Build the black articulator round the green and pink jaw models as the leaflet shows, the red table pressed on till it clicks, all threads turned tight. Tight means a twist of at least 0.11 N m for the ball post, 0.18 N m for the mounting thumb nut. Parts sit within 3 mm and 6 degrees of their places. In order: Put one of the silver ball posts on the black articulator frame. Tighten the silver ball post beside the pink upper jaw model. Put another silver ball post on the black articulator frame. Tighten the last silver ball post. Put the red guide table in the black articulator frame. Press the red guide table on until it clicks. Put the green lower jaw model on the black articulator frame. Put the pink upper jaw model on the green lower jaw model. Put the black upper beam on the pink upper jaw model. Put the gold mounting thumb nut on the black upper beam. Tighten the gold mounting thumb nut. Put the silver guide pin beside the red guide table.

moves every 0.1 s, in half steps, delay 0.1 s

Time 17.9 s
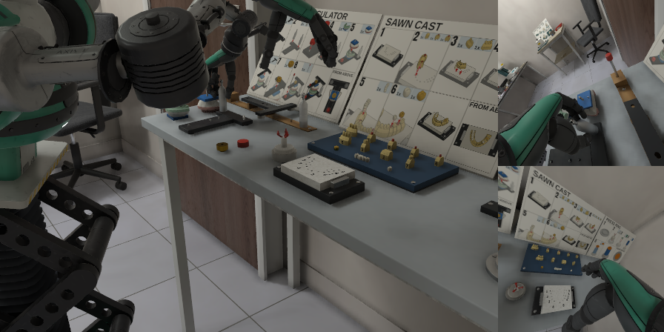C524 R521548479499600499600501507096t515488623i521606624m504606625r487607622l472604602e474529399 L481589592500600500578500437025t515473625i524433625m506433626r490460566l479461559e429498579

Lt500494500i500505500m500505500
L502498501500502500500t500499500i500505500m500506500
L499500502500504500500i500505500
Lt500497499i500501500m500501499
L500500500500506500500t501491498i499501499m500502498r500500499l500500499
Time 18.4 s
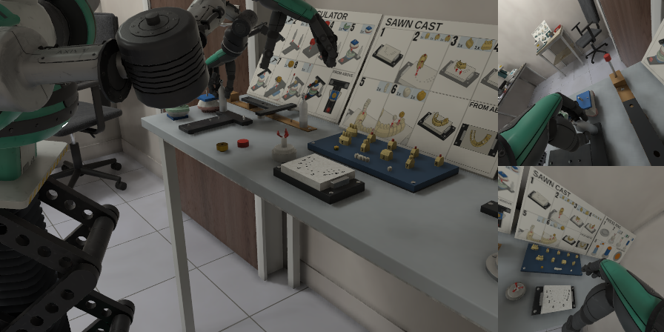C524 R521548479499600499600501507096t515488623i521606624m504606625r487607622l472604602e474528399 L481589592500600500577500436017t515471625i524440626m506439626r490460566l479461559e429497579

L501500498500508500500t501486496i499502498m500503497r500500497l500500497
L500500500500520500500t501486496i499504498m500505498
L500500500498538499500i499505498r500500497
L500498500499568497500r500500497l501499498
L500500500499598497500l501499498
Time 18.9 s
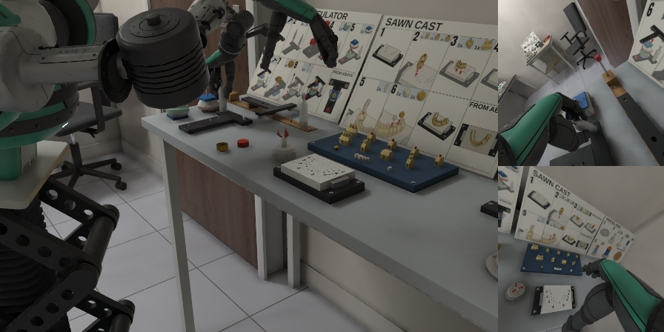C524 R521548479499600499600501507096t515488623i521606624m504606625r487607622l472604602e474529399 L481589592500600500556500417014t515468624i523439625m506438625r490460562l479461556e425496580

L500500500499618497500r500500497l501499498e417480523
L501500498499626497500r500500497l500500498
L502500496499628497500e400482513
L504500495500628496500r500499497l500500498e408476499
L504500495500624496500
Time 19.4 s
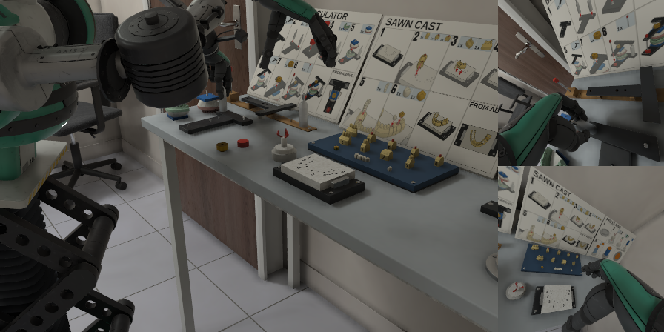C524 R521548479499600499600501507096t515488623i521606624m504606625r487607622l472604602e474529399 L481589593500600500453499412014t515468624i523439625m506439625r490460558l479460553e402491584

L504500495499620497500e450466480
L502500496499610497500i500504499r500499499l500499499
L501500498499594497500
L504498500500580496500e594438428
L507498499500576496500t501489497m500506498r499499499l500499499e588468449
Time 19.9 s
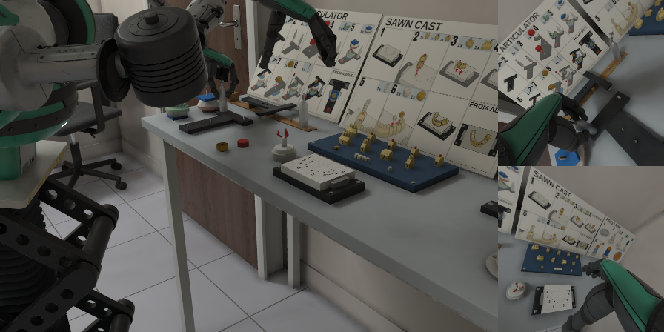C524 R521548479499600499600501507096t515488623i521606624m504606625r487607622l472604602e474528399 L481589593500600501402500482014t515468624i524439625m506439625r490458557l478459551e406478573

L506498496497594497500e546512499
L502498496496612498500e508546544
L496500498498624499500e498566564
L496500500498626499500
L496498500498626499500
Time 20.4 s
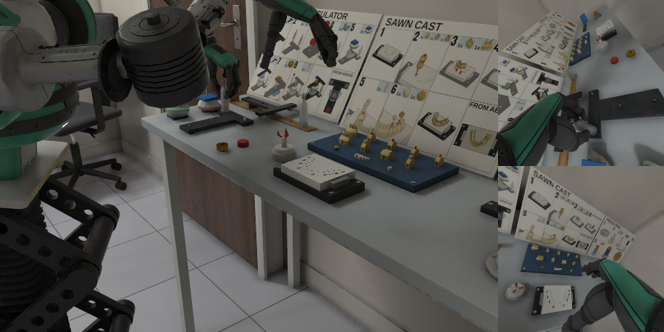C524 R521548479499600499600501507096t515488623i521606624m504606625r487607622l472604602e474528399 L482590592501600501429500571014t515468624i524439625m506438626r490458556l478458551e412488580

L496498500498626499500
L496498500498626499500e572556503
L493498501498626499500
L494498500498624499500
L496498498498622499500e564528476
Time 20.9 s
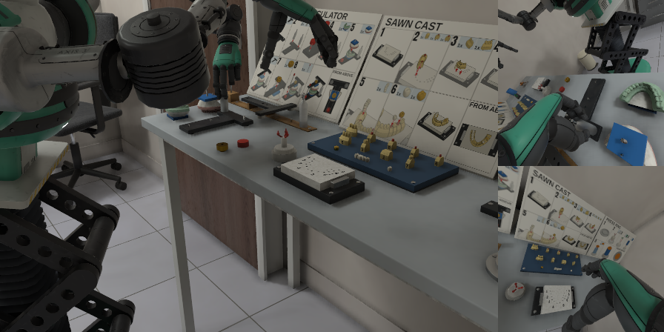C524 R521548479499600499600501507096t515488623i521606624m504606625r487607622l472604602e475529399 L481590592501600500532500595014t515468624i524439625m506438626r490458556l478458551e430502581

L496498498500606500500
L496498498500582500500e525512491
L496498498500548500500
hold
hold
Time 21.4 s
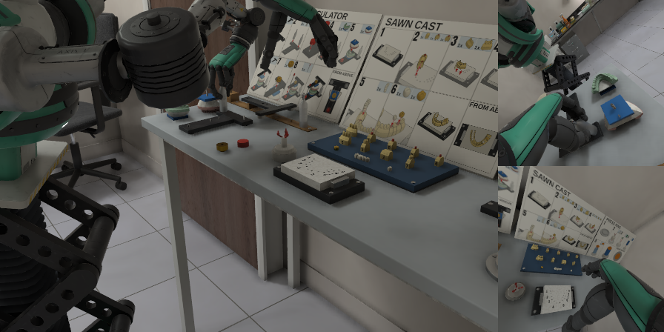C524 R521548479499600499600501507096t515488623i521606624m504606625r487607622l472604602e474528399 L481590592500600500580500559014t516468624i524439625m506439625r490458556l478458551e436504578

hold
L499498497500496500500t499493498i499502499m500503498
L498496495500488500500t500499500i500501500m500501500
L498496495500472500500t500501500i500499500m500499500
L500496496500454500500t500501500i500498500m500498500
L501498498500426500500t500501499i500497500m500497500
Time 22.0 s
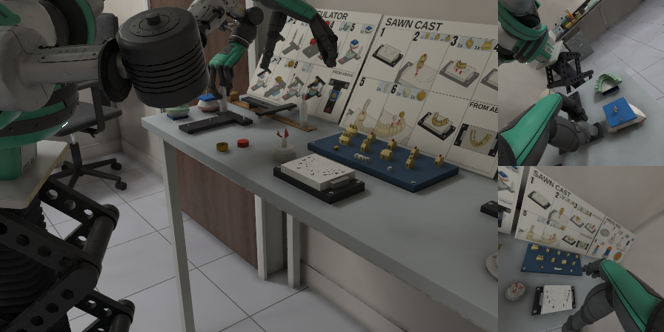C524 R521548479499600499600501507096t515488623i521606624m504606625r487607622l472604602e474528399 L481590592500600500569500572018t515471625i524438625m506438625r490458556l478458551e434504579

L501500498502400501500t500501499i500497500m500496500
L498500499501386503500t500504499i500496500m500495500r500502502l500501501
L499498497499382502500r500502506l501502505
L502498496500382500500t500502500i500497500r500500505l500502504
L502500494500384500500i500498501m501500500r500500504l501502504
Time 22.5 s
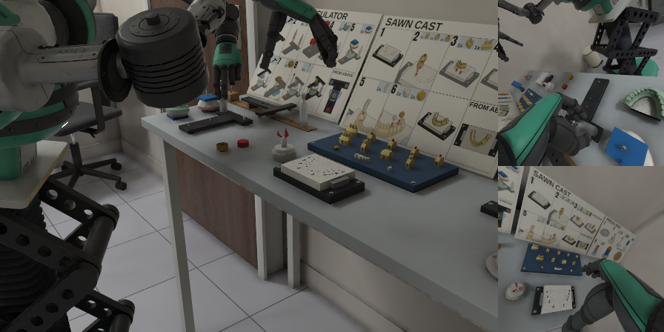C524 R521548479499600499600501507096t515488623i521606624m504606625r487607622l472604602e474528399 L481590592499600501481499598027t515475624i524433625m506432625r490459560l478460554e416500587

L502500496500384500500l501501504
L501498498500382500500r500500502l501501504
L501498498502382501500t500498500r500500502l500500503
L500498500502382501500r500500502
L500500500501384503500r500500502
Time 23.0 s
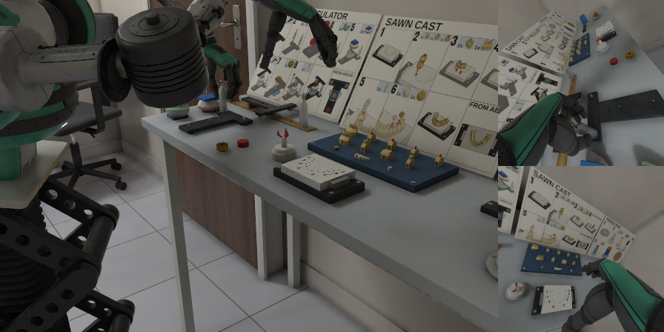C524 R521548479499600499600501507096t515488623i521606624m504606625r487607622l472604602e474528399 L482590592500600500406500535028t515475624i524432626m507432625r490459564l478461559e402487581

L499500502501384503500t500498500r500500502
L497500501503382503500t500499500
L499500502504382502500r500501501e548460446
L499500502504384502500t500501500e542484472
L499502502503384503500e522520515
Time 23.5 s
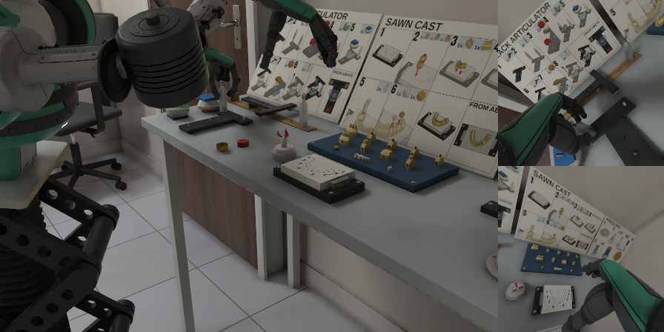C524 R521548479499600499600501507096t515488623i521606624m504606625r487607622l472604602e474528399 L482589592501600499416501446026t515474624i524432626m507432625r490460566l478461559e407477571

L497502501502384505500e510556554
L496502500500384506500e517580570
L497498501500382504500
L497498501500382504500
L500500500503382503500
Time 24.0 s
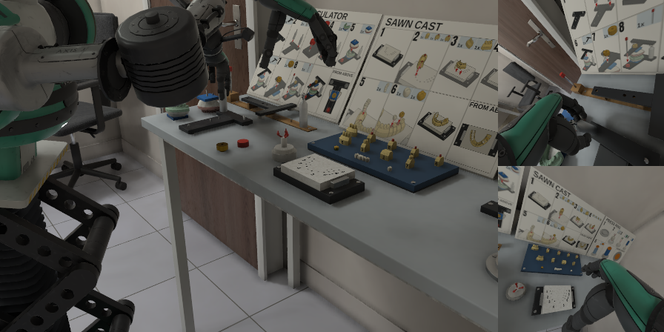C524 R521548479499600499600501507096t515488623i521606624m504606625r487607622l472604602e474528399 L481589593501600500513500401027t515475624i524432626m507432625r490460566l478461559e417490580

L503498499501386503500e567546499
L500498500501402503500
L499500502499424502500
L500500500499456502500
hold
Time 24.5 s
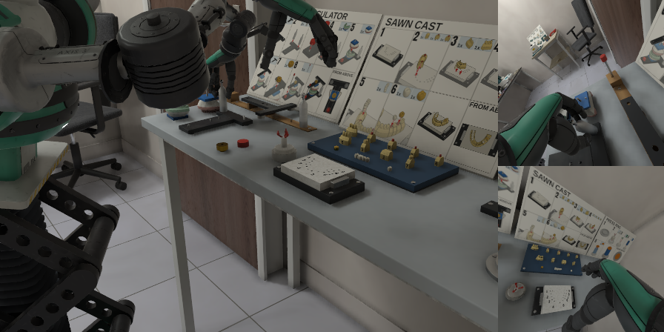C524 R521548479499600499600501507096t515488623i521606624m504606625r487607622l472604602e475529399 L481590592500600500577500436027t515475624i524432626m507432625r490460566l478461559e429498579

hold
hold
hold
Lt500495500i500506500m500505500
L499498502
Li500506500m500505500
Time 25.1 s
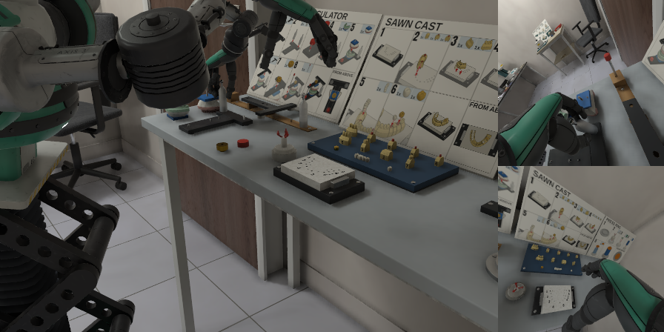C524 R521548479499600499600501507096t515488623i521606624m504606625r487607622l472604602e475529399 L481590592500600500578500437020t515471624i524436626m507436625r490460566l478461559e430498579

L500498500500502500500t500496500i500507500m500505500
L500500500500504500500t500501500i500506500m500505500
L500500500500506500500t500499500i500503500m500501500
L500500500500508500500t500495498i499503498m499503498
L501500498500512500500t501489497i499504498m499504498r500500497l501499498
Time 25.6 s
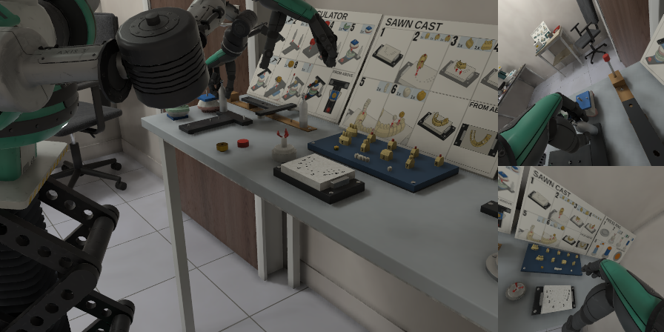C524 R521548479499600499600501507096t515488623i521606624m504606625r487607622l472604602e475529399 L481589593500600500575500434017t515471625i524441626m506439626r490460566l478461559e429497579

L501500498501528498500t501488497
L501498498499550497500t500492498r500500497l501499497
L499498497499584497500r500500497
L499500497498610499500l500500498
L501500498499624497500t500491498i498505498m500505498r500500497l500500498e410484524
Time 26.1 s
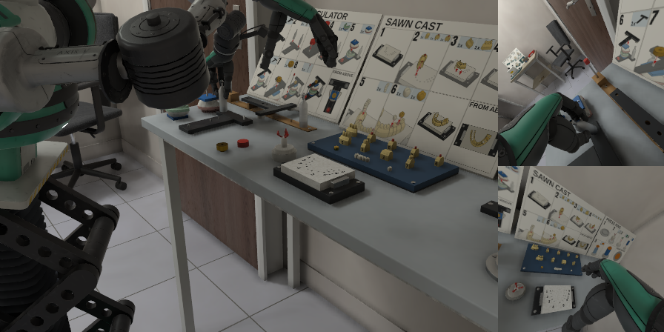C524 R521548479499600499600501507096t515488623i521606624m504606625r487607622l472604602e475529399 L481589593500600500529500404014t516469624i524441626m506439625r490460562l479460556e419495582

L502500496499628497500t499490497i498506498r500500497l500500498
L500500494499628497500t500489497l500499498e402480508
L500500494499626497500r500499497l500499498e414474493
L500500494499622497500t500490497l500499498
L500500494499616497500e468460472
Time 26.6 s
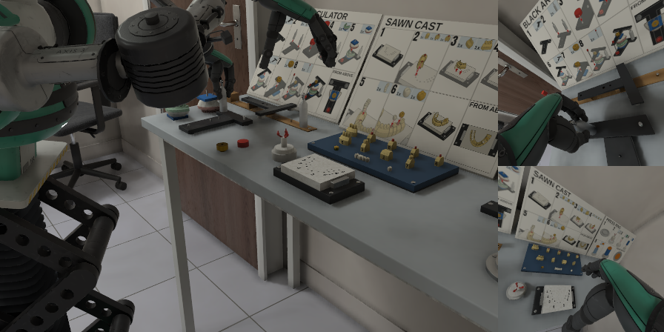C524 R521548479499600499600501507096t515488623i521606624m504606625r487607622l472604602e474529399 L481590593499600500435499424014t515469624i523441625m505439625r490460558l478459553e400491584

L499500497499602497500
L499500502499584497500m501507497r500499499l500499499
L504498502500574496500e596448433
L504496500499578497500e568486470
L503496497497598497500i500504499m500505498r500498499e526526521
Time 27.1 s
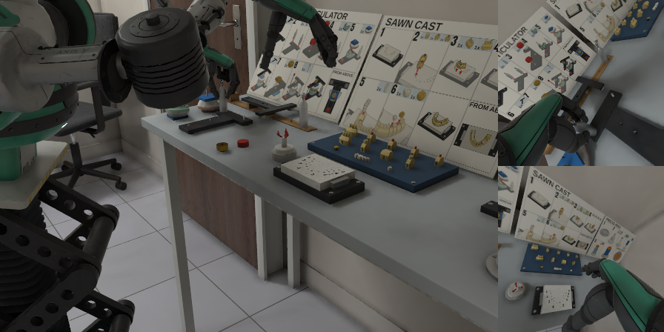C524 R521548478499600499600501507096t515488623i521606624m504606625r487607622l472604602e474529399 L482589592500600501400500502014t515470624i523442625m507439625r490458556l478458551e410477571

L501498498496616498500e502556555
L497498501498626499500e506568561
L497498503500626500500
L497498501499626497500
L497498501498626499500e570562513
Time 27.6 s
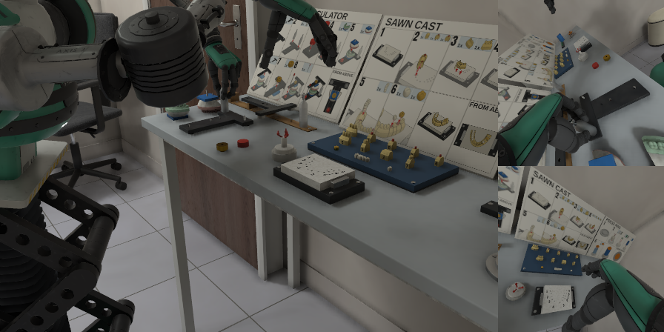C524 R521548479499600499600501507096t515488623i521606624m504606625r487607622l472604602e474528399 L482590592500600501454499589014t515469624i524442626m507438625r490457556l478458551e416493582

L497498503498626499500
L497498501498626499500e586542481
L498498499498624499500e571536479
L498498499498616499500m499507497
L498498499498596499500e529518488
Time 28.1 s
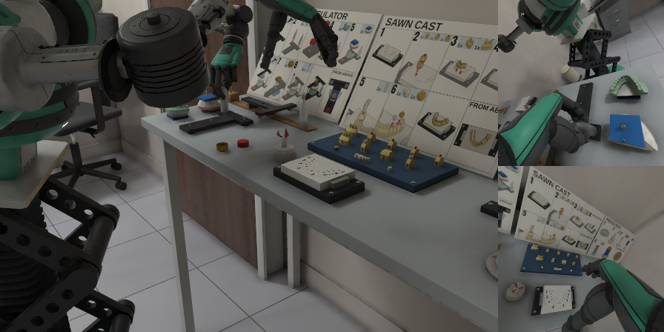C524 R521548479499600499600501507096t515488623i521606624m504606625r487607622l472604602e474528399 L481590592500600500549500587014t515469624i524442625m506438625r490457556l478458551e431502580

L496496498500570500500
L496498498500536500500
hold
hold
L502496496500494500500t500491498i499503499m500505498
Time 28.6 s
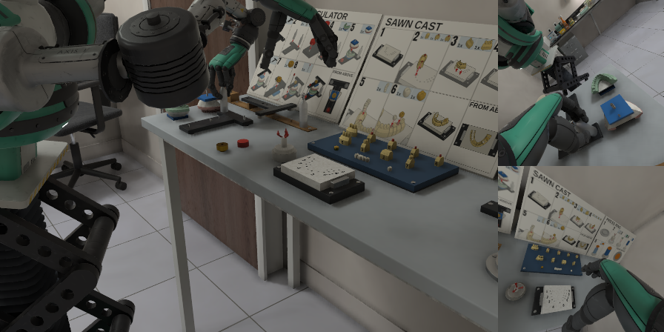C524 R521548479499600499600501507096t515488623i521606624m504606625r487607622l472604602e474528399 L481590592500600500581500559014t515470624i524442625m506439625r490457556l478458551e436504578

L502496494500488500500t500496499i499501499m500502499
L502496494500472500500t500501500i500499500m500499500
L502498496500454500500t500501500i500499500
L502498496500424500500t500501500i500499500m500498500
L501498498502400501500t500502500i500498500m500497500
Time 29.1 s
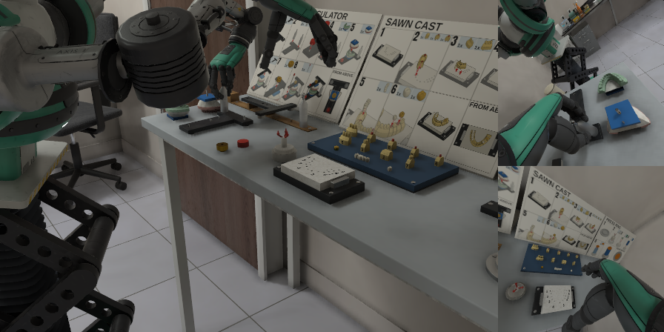C524 R521548479499600499600501507096t515488623i521606624m504606625r487607622l472604602e474529399 L482590591500600500558500582018t515472624i524440626m506438625r490457556l478458551e433504580

L501498498502386501500t500504500i500495500m500495500
L501500498500384500500t500504500i500491500m500495500r500501502l500500503
L502500496500384500500t500502500i500493500r500502506l500501504
L502500496500384500500t500499500r500502504l501503506
L502498496500384500500i499500500m501500500r500502507l501502503
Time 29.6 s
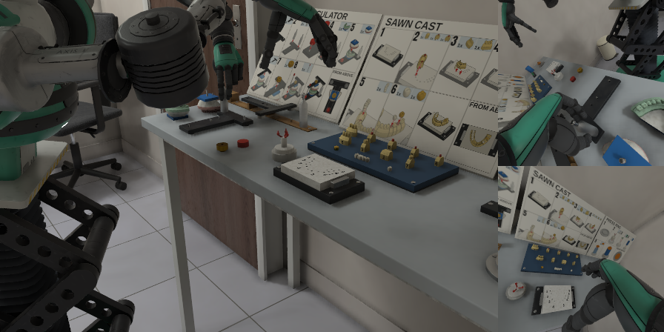C524 R521548479499600499600501507096t515488623i521606624m504606625r487607622l472604602e474529399 L482590592499600501461499592029t515476624i524432626m506432625r490459560l478459555e413498586

L501498498500384500500m501500500
L499500497501384503500r500500504l500500502
L498500499501384503500t500498500r500500502
L498500499502384501500t500498500
L499500502504382502500l500500501
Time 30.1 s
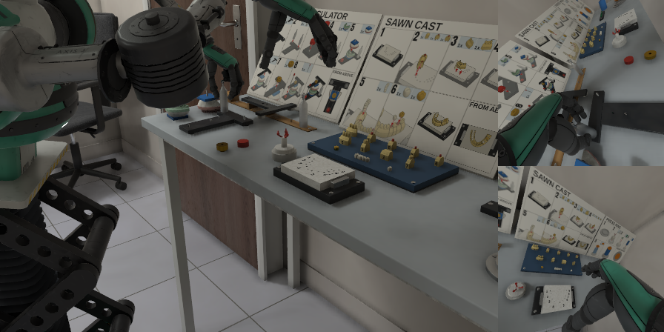C524 R521548479499600499600501507096t515488623i521606624m504606625r487607622l472604602e474529399 L482590591500600499401500515027t515475625i523432626m507432625r490460565l478460558e402484579

L497500503503382503500
L498500504503384503500e550460447
L501500503503384503500l501501501e541486473
L500502500503384503500e521520517
L496502498502384505500e510558556
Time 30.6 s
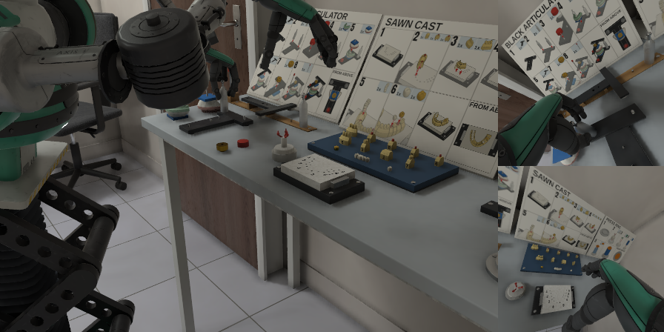C524 R521548479499600499600501507096t515488623i521606624m504606625r487607622l472604602e475529399 L483589592501600500437501423027t515474625i523432626m507432625r490460566l479461559e410478572

L498500499500386504500e517582570
L497500501500384504500
L499498502500384504500
L500500500502384505500
L503500499501386503500
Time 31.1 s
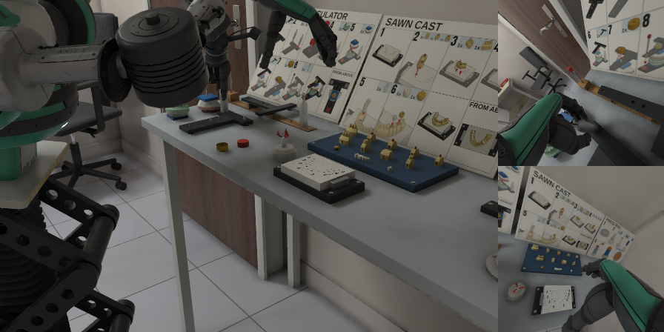C524 R521548479499600499600501507096t515488623i521606624m504606625r487607622l472604602e474529399 L482589592500600500533500405027t515474625i523432626m507432625r490460566l479461560e421492579

L502500501501402503500
L502500501499424502500
L500500500499456502500
hold
hold
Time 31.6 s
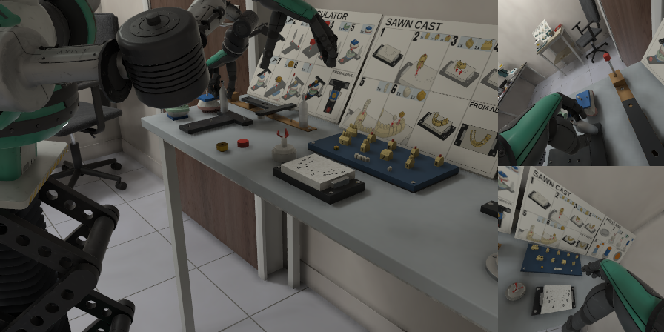C524 R521548479499600499600501507096t515488623i521606624m504606625r487607622l472604602e474529399 L482590592499600500578501438027t515474625i523432626m507432625r490460566l479461560e431497577

hold
L503498499t500494500i500505500m500505500
L503498499500502500500
Li500506500m500505500
L500500500500504500500t500499500i500506500m500505500
Li500506500m499500500
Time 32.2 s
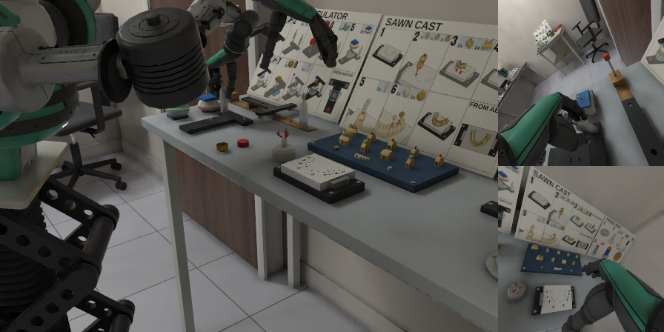C524 R521548479499600499600501507096t515488623i521606624m504606625r487607622l472604602e474529399 L482589592499600500577501437018t515470625i523437626m507437625r490460566l479461560e431497577

L500500500501506498500t500493498i500503499m500502499
L500500500501508498500t502482494i499506497m499506497r500499498l500499498
L500500500500512500500t503474490i498510495m500511495r500500497l501500497
L500498500500528500500t502480494i498509497m500508497e490488498
L498498499498550499500m500508497r500500497l501500497
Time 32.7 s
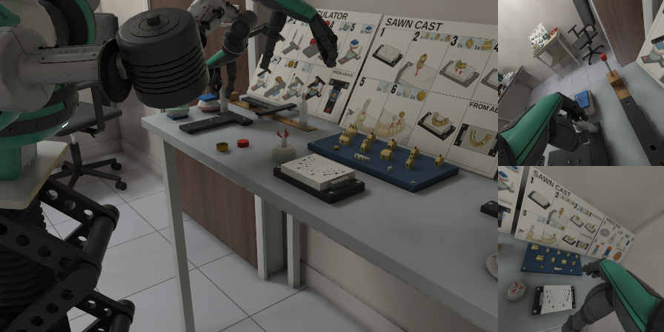C524 R521548479499600499600501507096t515488623i521606624m504606625r487607622l472604602e475529399 L482590592500600500572500431014t515467624i524439625m506438625r491460564l479461557e429495577

L498498499498580499500r500500497
L500500500499604497500t501481493i499510496m499509496l500500498e435476517
L501500498499616497500t501478492i498512496m499510496r499500497l500500498
L502500496499618497500t501475490i498512495m500511495l500500498e412482520
L502500496499618497500t501474490m500512495r500499497l500499498
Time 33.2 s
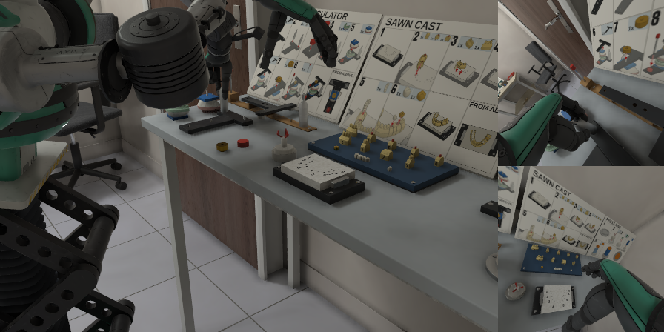C524 R521548479499600499600501507096t515488623i521606624m504606625r487607622l472604602e474529399 L482590592500600500500500400013t516467624i524440625m505439625r490460560l479461554e413490582

L502500496499618497500r500499498l500499498e413482506
L502500494499616497500i498512496
L502500494499614497500e454472481
L502500494499606497500r500499499l500499499
L503500499499594497500
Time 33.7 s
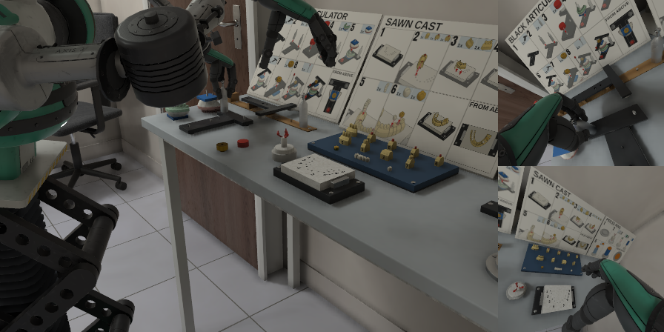C524 R521548479499600499600501507096t515488623i521606624m504606625r487607622l472604602e475529399 L481590592499600500415499447013t515467624i524440625m505438625r490459557l479459552e398484579

L506498500500592496500e582450441
L507498499498602495500r499498499e572486471
L504498495496612498500e534526518
L497500497496616498500e508552549
L496498498498614499500e512560550
